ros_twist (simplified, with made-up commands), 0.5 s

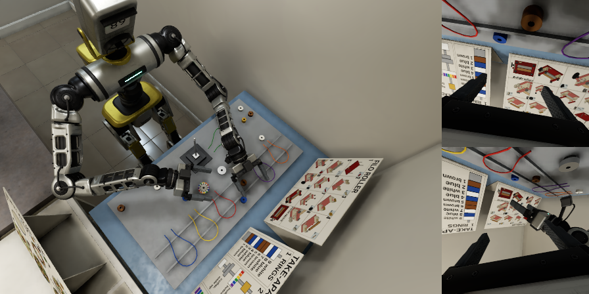R 572 -58 183, 73 63 -26, -68 67 -29, 110. L 696 87 112, 87 -15 -47, 17 98 0, 110. Base. Camera 734 -232 984, -26 35 -90, 72 69 6

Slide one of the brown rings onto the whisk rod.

right_twist: {linear: {x: -0.036, y: -0.042, z: -0.127}, angular: {x: 0.14, y: 0.63, z: -0.23}}
right_gripper: {position: 0.110}
left_twist: {linear: {x: 0.000, y: 0.000, z: 0.000}, angular: {x: 0.00, y: 0.00, z: 0.00}}
left_gripper: {position: 0.110}
cmd_vel: {linear: {x: 0.000, y: 0.000}, angular: {z: 0.000}}
